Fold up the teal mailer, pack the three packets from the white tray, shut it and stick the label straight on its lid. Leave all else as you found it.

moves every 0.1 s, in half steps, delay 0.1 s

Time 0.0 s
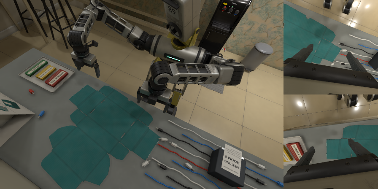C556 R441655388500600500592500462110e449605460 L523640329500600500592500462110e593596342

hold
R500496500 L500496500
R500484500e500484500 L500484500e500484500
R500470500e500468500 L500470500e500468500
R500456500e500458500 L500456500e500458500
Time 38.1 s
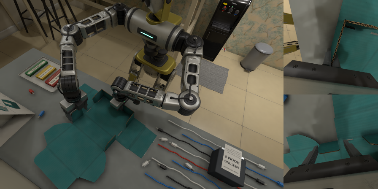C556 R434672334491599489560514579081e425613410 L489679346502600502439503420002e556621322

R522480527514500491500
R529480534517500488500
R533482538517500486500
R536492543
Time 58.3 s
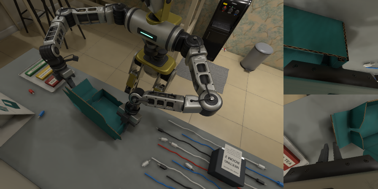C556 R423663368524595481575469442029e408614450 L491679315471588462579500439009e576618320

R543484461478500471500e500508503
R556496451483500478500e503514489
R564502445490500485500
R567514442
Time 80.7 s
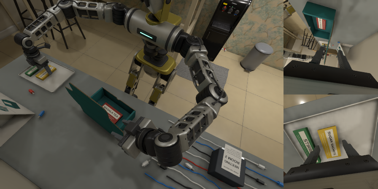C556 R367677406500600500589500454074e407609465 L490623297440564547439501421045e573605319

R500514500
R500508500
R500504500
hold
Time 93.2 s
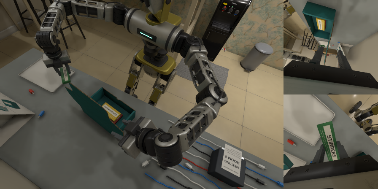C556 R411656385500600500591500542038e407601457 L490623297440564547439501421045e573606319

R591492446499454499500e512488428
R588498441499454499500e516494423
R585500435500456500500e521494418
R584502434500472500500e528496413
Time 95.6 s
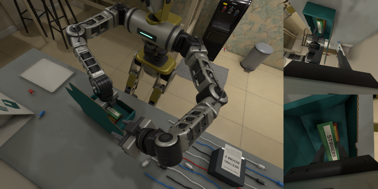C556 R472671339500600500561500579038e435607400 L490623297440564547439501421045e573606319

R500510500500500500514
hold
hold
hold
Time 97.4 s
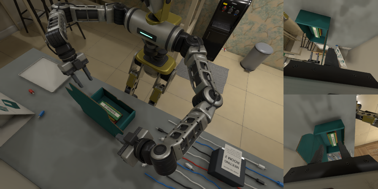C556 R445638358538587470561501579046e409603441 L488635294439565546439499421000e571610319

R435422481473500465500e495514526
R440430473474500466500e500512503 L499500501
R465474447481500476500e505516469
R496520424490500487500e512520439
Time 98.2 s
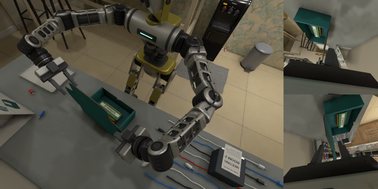C556 R438632340560565453561500579046e410610437 L487636295439565546439499421000e572611319

R529530478
R517516488
R507506496
R501504499
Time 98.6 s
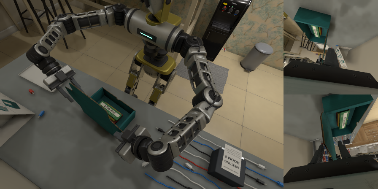C556 R443637336560565453561501579046e412613433 L487636295439565546439499421000e571611319

hold
hold
R506506497499500499472
R508512494499500499460
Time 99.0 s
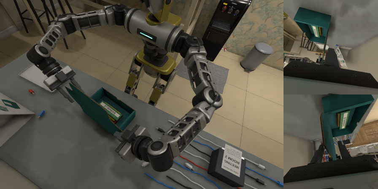C556 R443637336560565453561501579046e412613433 L487636295439565546439499421000e571611319

R507510496500500497460 L499498504
L497498509503500500500
R501500499500500500500
L501504504
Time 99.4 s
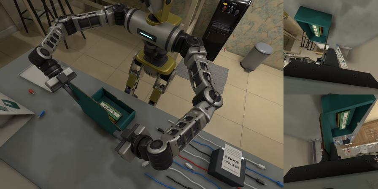C556 R444639335561564453561500579002e412615432 L487636296439564547439500421000e572611319

L521516510
L537526516500500500525
L526520522
L502508527500502500530
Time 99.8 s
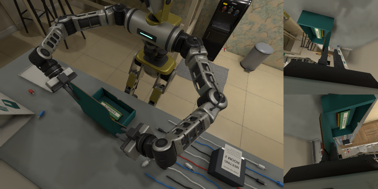C556 R445639335561564454560501580002e412615432 L491639298439564547439500420025e577613320

L482504530
L474502530499500499508
L469502537e496496499
L468502541500500500500e496494499
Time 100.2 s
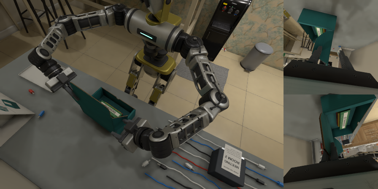C556 R444639335561564454560500580002e412615432 L488639304439564546439500421056e580614320

L467502534
L462500525501500501488
L462498516
L469498509500500500500
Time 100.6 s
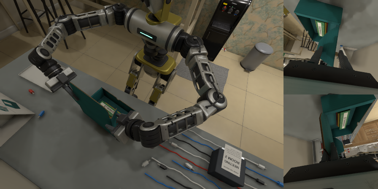C556 R444639335561564453561500579002e412614432 L482640311439564547439500421051e577613320

L480496506
L490496502500500500476
L491496497
L491498492
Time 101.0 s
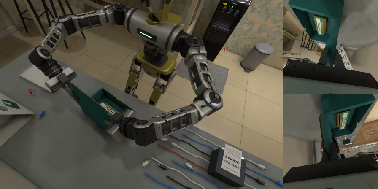C556 R444639335560564453561500579002e412614432 L477639312440564547439500421020e573613320

hold
hold
hold
L500500497500498500480
hold
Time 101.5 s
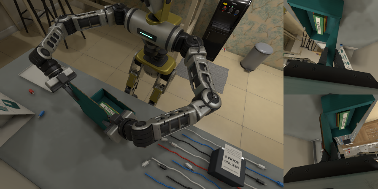C556 R444639335560564452562501579002e412614432 L476639311440564547438500421020e572613320

hold
hold
R497498503500500500512
R490492507
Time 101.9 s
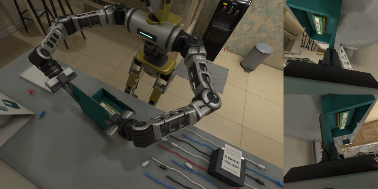C556 R444639335561564453561500579002e412614432 L476639311440564548438500421006e572613320

R478476517
R459458530
R448448536
R447448532
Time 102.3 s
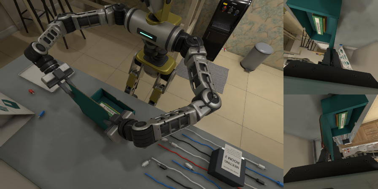C556 R440634338561564453561500579014e411613435 L476639311439564547439500421006e572613320

R452464515500500500486e496476504
R456488491
R470522485
R487556499
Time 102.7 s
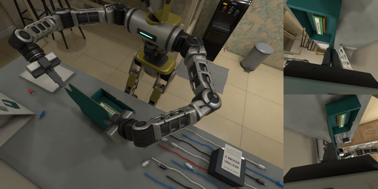C556 R429626342561564453561501579000e410608436 L476639311439564547439500421006e572613320

R499566521
R503552540
R512532539500500500525
R522516521
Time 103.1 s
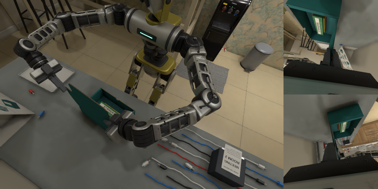C556 R428638345561564453561501579000e409614441 L476639311440564547439500421006e572613320

R530506498500500500536
R535502484
R536500477500498500508e504490479
R538500470e507494470
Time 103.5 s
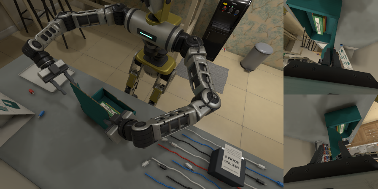C556 R433639346560564452561501579048e409616443 L476639311440564548438500421006e572613320

R538498470500500500500e507496473
R541500475 L499500504
R535498478500502500488
R527500478
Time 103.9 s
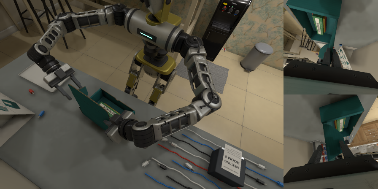C556 R441640341561564453561501579056e410615438 L476639311439564547439500421006e572614320

R515498481
R508496489
R501496493500500500476
R496498490
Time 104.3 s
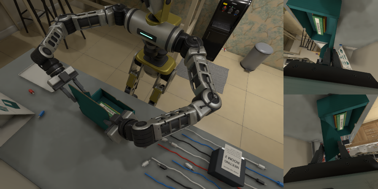C556 R445639337561564453561500579044e411614434 L476639311439564547439500421006e572614320

R496498490
R498498493500500500497
R500498497
hold
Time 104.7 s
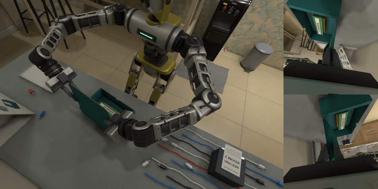C556 R444639336561564454561500579018e412614432 L476639311439564547439500421006e572614320

R500500500497502500491
R500500500497502500491
R501500499500500500495
hold
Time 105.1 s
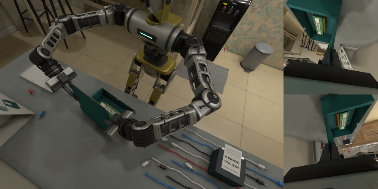C556 R444639336560564452561501579009e412615433 L476639311440564547438500421006e572614319

hold
hold
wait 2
L504500504500498500534
L510500507499498501540
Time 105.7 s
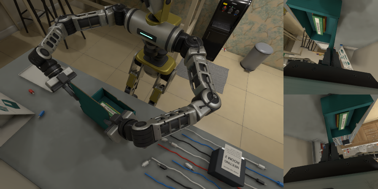C556 R444639336561564454560500580005e412614432 L476639311440564548438500422006e572614320

R500500500 L527500498499498501538
R500500503499502501500 L542498485e537494502
R506500508489500509500 L555486470
R512502517479500516500 L556470460499500499504
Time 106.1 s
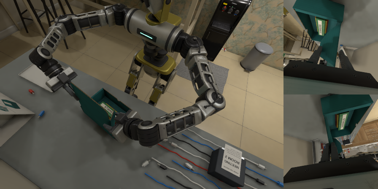C556 R444639336560564453561501579005e412614433 L481639310439564547439499421055e577613320

R514504522473500519500 L545448465487498493500
R517506522472500520500 L525432480474494486500
R517508522473500522500 L499428499469492483500
R516510521476500519500 L478432512467492482500e479438502
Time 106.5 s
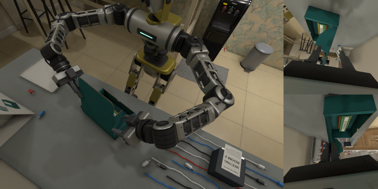C556 R447640339552562441560523577005e409616443 L491629304441571539440494420059e582607320

R510508513486498512500 L462436522467492482500e466438503
L457442528469492483500e458438506
L452456535469494483500
R500504500500500500500 L448468542469494483500
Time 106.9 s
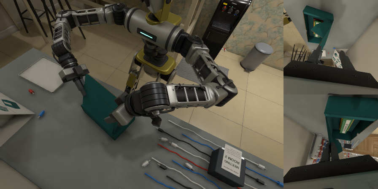C556 R449640342546560434557537573005e408616448 L484615308450585517443483419059e575594321

L446484547469492483500
L444500552467492482500
L446506553466494484500
L447508555467494485500e428456531
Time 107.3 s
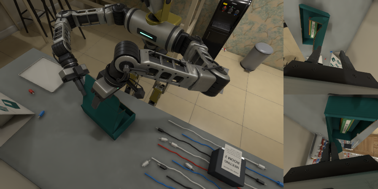C556 R450641342546559434557537573005e408616448 L473611318461592493445471422059e562584324

L447508555469492483500e423456539
L448506550470492485500e421464544
L468504530481496490500
L490502510
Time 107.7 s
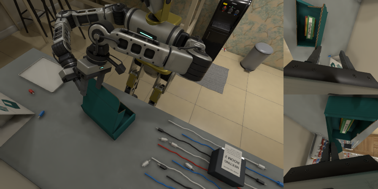C556 R450641342546559434557537573005e408616448 L461612329473591469445459428059e546576332

hold
hold
R503504503497500503500 L507508515501506501500
R504506507493500507500 L519518532501512501500
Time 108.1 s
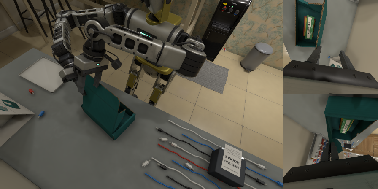C556 R450641342546559434557537573005e408616448 L460612330474591467444458428059e544575333

R507510510489500511500 L525530546
R509512511486500514500e497496520 L526542553500504500500
R507510510483500514500 L523556553
R509510508482502513500 L519564546
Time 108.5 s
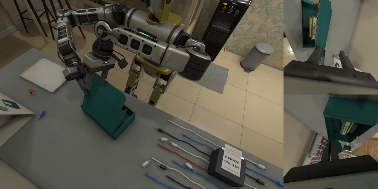C556 R451642345542557429553548570005e408616452 L465618339472590468441457432059e547576331

R511508508482502513500 L513572538e494516494
R513508510480502514500 L512576531
R514508508479502513500 L512578522
R514508508480500512500 L510576518
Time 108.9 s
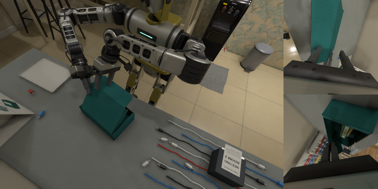C556 R453645347534552422545564562005e407618457 L469631347472591468440458432059e547579329

R513508507482500510500 L500568508
R510506507482502510500 L493562499
R510508507482500510500 L489552489
R513510507480498512500 L488542486
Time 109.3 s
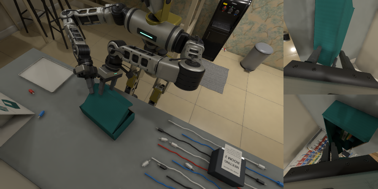C556 R455648349528545415538576552005e408622461 L470645349472591469440458432059e546586328

R514516508476498516500 L491538492
R514522511475498520500 L497536497e492514500
R514524511473498522500 L501534501e494510500
R513524510476498519500 L501530501
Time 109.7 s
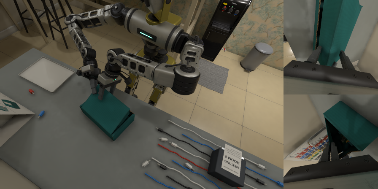C556 R457652351523533408527588539005e411631465 L469653348473591469440459432060e544590327

R509516506486498512500 L499518501
R506508503
hold
hold
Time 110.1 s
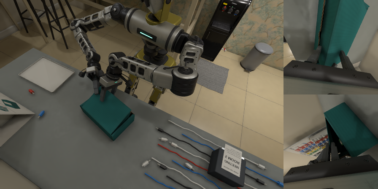C556 R458655352520525405518594528005e414639469 L470657349472591469440459432060e544591327

R500500500500500500500 L496498496
hold
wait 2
R500500500500500500500
hold
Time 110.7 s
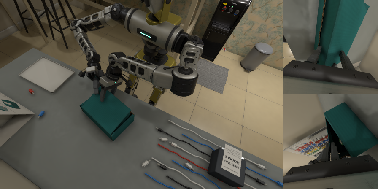C556 R458655352520525405518594528005e414639469 L470657349472591469440459432060e544591327

hold
hold
hold
R500500500500500500510
hold
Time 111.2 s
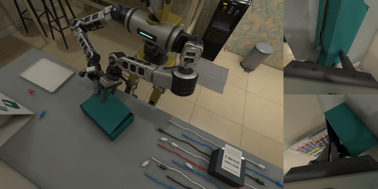C556 R457655352520525405518594528006e414639469 L470657349472591469440459432060e544591327

hold
hold
R500498508500498500500
R498494525
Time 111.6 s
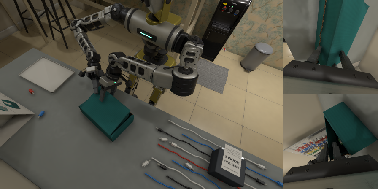C556 R458655352520525405518594528015e414639469 L469657348472591469440458432060e544591327

R492490548501498499500
R487484565
R484484571 L511504503500498500540
R484484565 L530512512
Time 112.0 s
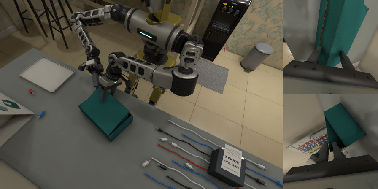C556 R456652363521525405518594529015e414633478 L469657348472591469440458432060e544591327

R489488548 L538520521500500500500
R496494521 L531526522
L522530521
R499500499 L516534518
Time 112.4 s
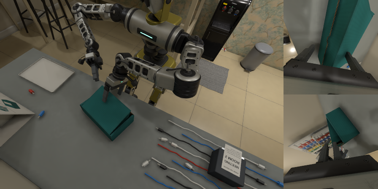C556 R454650372521525406518594529015e415625490 L476661352471590468441457432100e546593326

L510530513
L506528508
L503524503
L501520501
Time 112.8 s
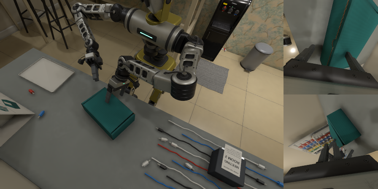C556 R454650372521525406518594529015e415625490 L478667355472590468441457432100e545596325

L500514500
hold
hold
hold
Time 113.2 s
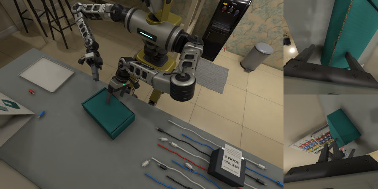C556 R454650372521525405518594529015e415625490 L478669355471590467441456432100e544597325

R478500523517516491500 L507464496
R468500533525522488500 L513426490e531450500
R482498521 L508436491
R496500504504502499500 L503476497
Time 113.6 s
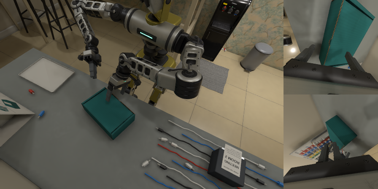C556 R450650376513534407526589537015e416620493 L479659353471590468441457432100e547592325

L499498499
hold
hold
hold
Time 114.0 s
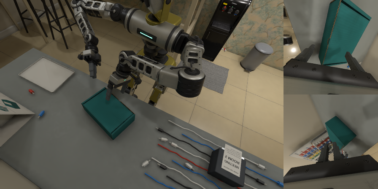C556 R450650376513535407526589537015e416619493 L480658353472591469441458432100e548591325

R453514502520516491500 L518470479
R407524507538532484515 L538442453500500500460
R394522517544538481500 L553450431500500500460
R404518530545538480500 L557478419500500500460
